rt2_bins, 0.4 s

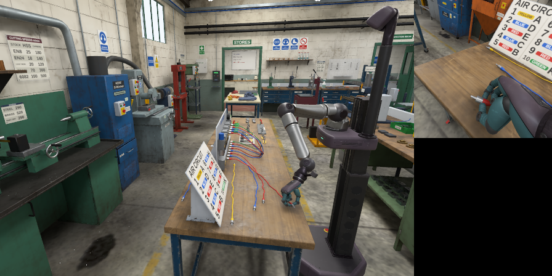R 382 471 14, -10 32 -94, 95 30 0, 1, tips 18 35 105, 19 57 107, 6 45 63, -10 42 56, -22 40 52. Base. Camera 627 1512 709, 17 -94 -31, -99 -17 -2

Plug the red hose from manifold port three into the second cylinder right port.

0 138 75 167 125 128 88 255 127 124 131 127 131 131 128 129 128 127 129 127 128 129 128 128 128 128
